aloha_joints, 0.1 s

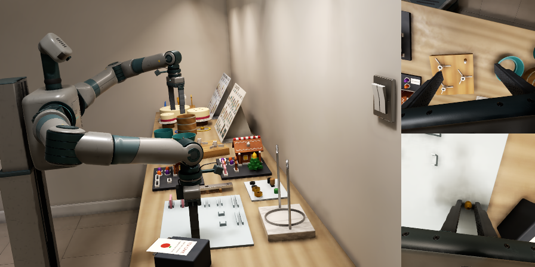R joints 107 79 -119 98 -88 77 22, 507 -583 26, 0 0 -100, -7 -100 0, 32. L joints 115 65 -101 101 -78 99 -129, 553 449 226, 0 0 -100, -28 96 0, 128. Torso joints 608. Base. Camera 411 -1873 643, 10 97 -23, 99 -13 -8
[2.004, 1.141, -1.765, 1.757, -1.356, 1.733, -2.244, 1.00, 1.862, 1.372, -2.074, 1.704, -1.541, 1.350, 0.383, 0.25, 0.608, 0.000, 0.000, 0.000]

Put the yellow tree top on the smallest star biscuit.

[2.004, 1.141, -1.765, 1.757, -1.356, 1.734, -2.244, 1.00, 1.852, 1.372, -2.076, 1.703, -1.544, 1.336, 0.383, 0.25, 0.608, 0.000, 0.000, 0.001]
